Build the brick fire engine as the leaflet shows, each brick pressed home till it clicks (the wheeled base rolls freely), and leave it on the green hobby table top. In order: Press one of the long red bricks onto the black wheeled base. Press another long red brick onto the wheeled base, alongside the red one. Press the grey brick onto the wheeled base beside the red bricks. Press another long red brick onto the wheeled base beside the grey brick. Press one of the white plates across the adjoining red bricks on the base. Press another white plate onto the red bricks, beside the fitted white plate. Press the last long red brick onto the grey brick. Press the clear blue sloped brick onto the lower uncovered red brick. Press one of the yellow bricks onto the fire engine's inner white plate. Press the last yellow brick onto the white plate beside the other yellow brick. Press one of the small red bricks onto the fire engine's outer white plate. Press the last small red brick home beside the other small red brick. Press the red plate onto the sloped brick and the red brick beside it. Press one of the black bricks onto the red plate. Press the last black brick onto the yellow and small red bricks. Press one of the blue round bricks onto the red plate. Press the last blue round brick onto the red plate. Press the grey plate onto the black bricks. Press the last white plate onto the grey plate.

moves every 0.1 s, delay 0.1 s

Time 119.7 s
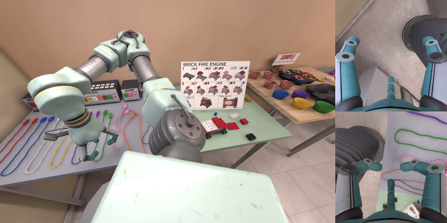C545 R440596308499600500530501595044t500470633i526515632m474515633e475532369 L423573141500600500491500600142t500582647i571459647m429459647e462544091 E420545

R535499566500556500500
R539499564500556500500
R544499561501556500500
R547499559501556499500
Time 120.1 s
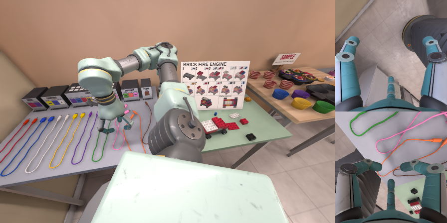C545 R452597330499600499582501558044t500470633i526515632m474515633e505545376 L423573141500600500491500600142t500582647i571459647m429459647e461544091 E420545

R550499557501556499500
R551498555501556499500e571545486
R553499553501556499500e568534480
R553499553500556500500e568519475
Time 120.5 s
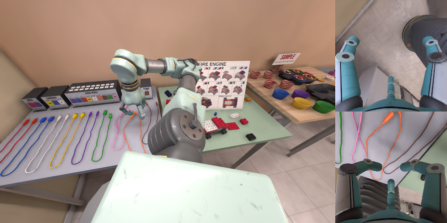C545 R469597348500600499600500496044t500470633i526515632m474515633e531561372 L422573141500600500491500600142t500582647i571459647m429459647e461544091 E420545

R553499553501556500500e569500472
R554500554501556499500e565487470
R553504554501556499500e555485470
R552510554501555499500
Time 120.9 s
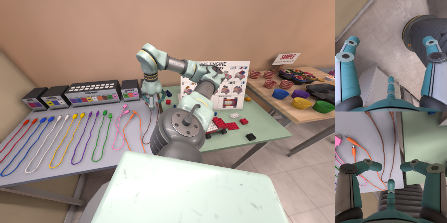C545 R487598366500600499576500435044t500470633i526515632m474515633e553560362 L422573141500600500491500600142t500582647i571459647m429459647e461544091 E420545

R549517550501551499500
R544520543501545499500
R533518532501534500500e519505484
R522512521501523500500
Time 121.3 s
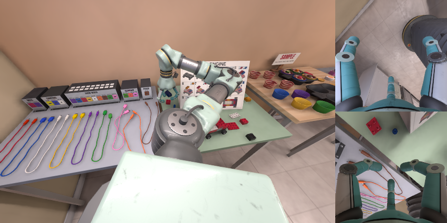C545 R501604381500600499531499405044t500470633i526515632m474515633e564561355 L422573141500600500491500600142t500582647i571459647m429459647e460544091 E420545

R512506511501512500500
R506502505
hold
hold
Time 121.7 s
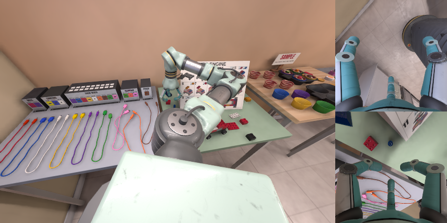C545 R504606385500600500521500402044t500470633i526515632m474515633e565561353 L422573141500600500491500600142t500582647i571459647m429459647e461544091 E420545

hold
hold
hold
R500499499
R500499498
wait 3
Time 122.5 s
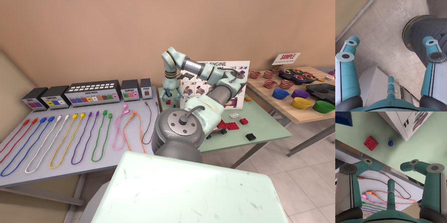C545 R504606384500600500521500402044t500470633i526515632m474515633e565561353 L422573141500600500491500600142t500582647i571459647m429459647e461544091 E420545

hold
Re501491500
Re503482499
Re504471499
Re504468498 Le500500500
